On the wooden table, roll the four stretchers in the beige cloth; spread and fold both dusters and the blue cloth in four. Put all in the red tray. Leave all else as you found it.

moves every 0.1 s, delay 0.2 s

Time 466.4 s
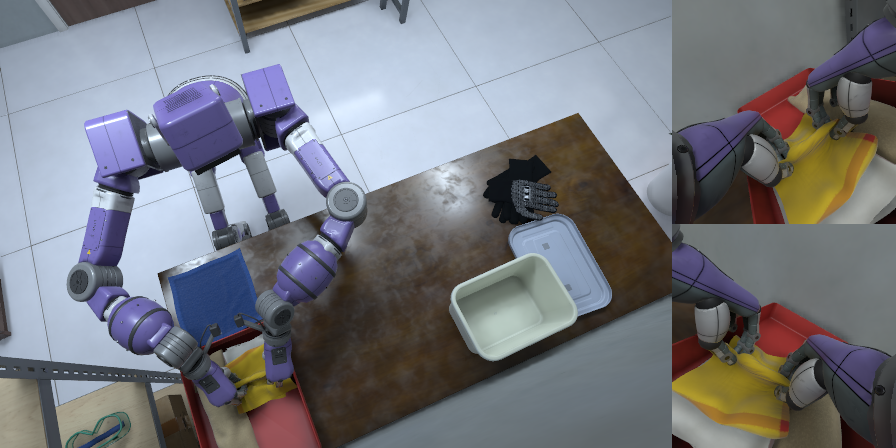C569 R438791255519598505550494413001t517541622i523558624m506557624r490543556e353760313 L459791264483598491478505597001t516459622i523443625m506444624r490457555e506737353

R500503500 L500503499
R500500500 L500500500
hold
hold
hold
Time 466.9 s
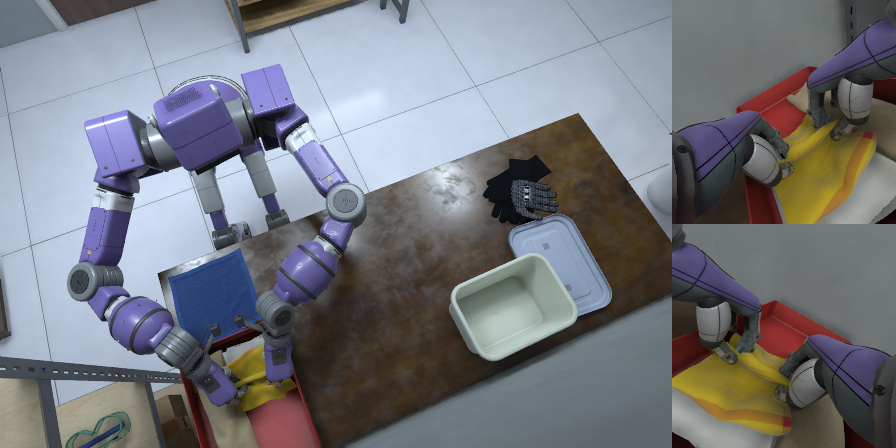C569 R438792256519598505550494413001t517541622i523558624m506557623r490543556e353760314 L459792264483598491478505597001t516459622i523443625m506444624r490457555e506737353

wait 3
R501501498t499506498i499496499m500498499r500499501
R501501497500501500500t499499500i500499500m500501501r500498504
R501501496t498490502i500505501m501507502r500498507
R501501496500501500500i500504501m501506502r500500507
R502501496500501500500t499487501i500509500m501511501r500499506
R502500497500502500500t499494501i500502500m500505501
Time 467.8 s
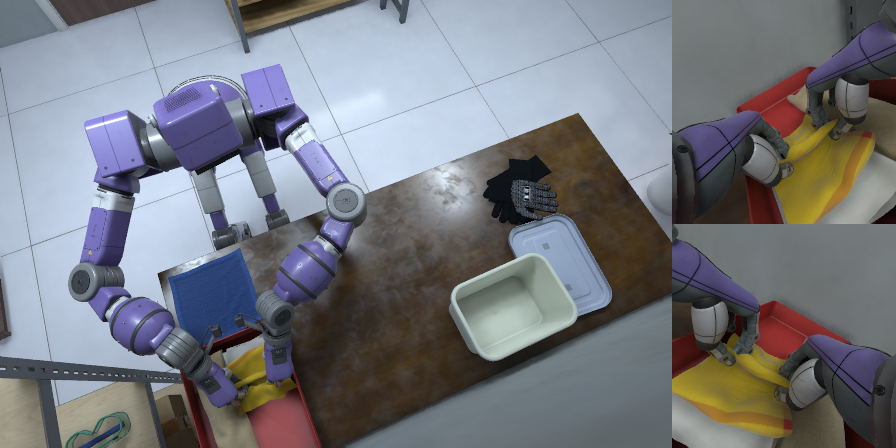C569 R438792254519598505549494413009t516536623i523560625m506560624r490541561e354760313 L459792264483598491478505597001t516459622i523443625m506444624r490457555e506737353

R502500497t500490500i500506500m500510500
R502500497499501500500t500494500i500503500m500507501
R502500496499501500500t500490500i500507500m500511500
R501500496500502500500t500494500i500503500m500506501
R501500496t500492500i500507500m500509500
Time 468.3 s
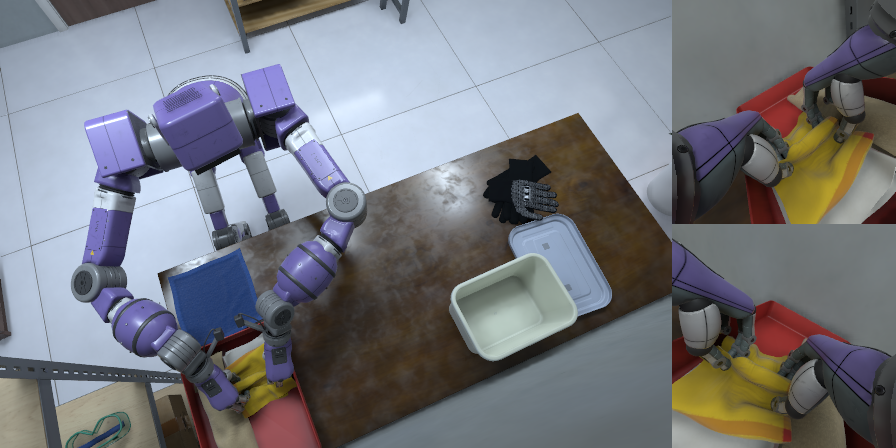C569 R439792253519598504547494412030t515524624i523567625m506571625r490540566e356760313 L459792264483598491478505597001t516459622i523443625m506444624r490457555e506737353

R501500497500501500500t500498500
R502500497500501500500t500498500i500505500m499507500
R502500496500502500500t500498500i500504500m499506500
R502500496i500504500m499506500
R501500496500501500500t500497500i500504500m500505500
